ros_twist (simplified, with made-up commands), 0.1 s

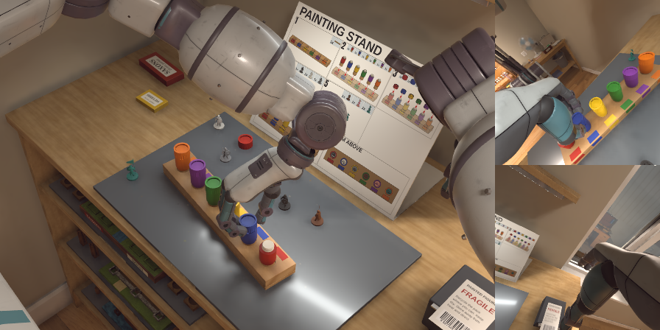R 705 -207 400, 12 1 -99, 99 -10 12, 119, tips 21 -14 152, 30 130 154, 6 130 155. L 563 119 96, 0 0 -100, 95 -32 0, 22, tips 23 -37 153, 34 -81 154, 8 -79 154. Camera 55 -473 997, 46 55 -70, 76 -64 0

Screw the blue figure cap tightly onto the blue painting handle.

right_twist: {linear: {x: 0.000, y: 0.001, z: 0.000}, angular: {x: 0.00, y: 0.00, z: 0.00}}
right_gripper: {position: 0.119}
right_thumb: {thumb_x: 0.000, thumb_y: 0.000, thumb_z: 0.000}
right_index: {index_x: 0.000, index_y: 0.000, index_z: 0.000}
right_middle: {middle_x: 0.000, middle_y: 0.000, middle_z: 0.000}
left_twist: {linear: {x: 0.002, y: -0.004, z: 0.009}, angular: {x: 0.00, y: 0.00, z: 0.00}}
left_gripper: {position: 0.007}
left_thumb: {thumb_x: -0.010, thumb_y: 0.100, thumb_z: 0.035}
left_index: {index_x: 0.010, index_y: -0.060, index_z: 0.020}
left_middle: {middle_x: -0.004, middle_y: -0.035, middle_z: 0.015}
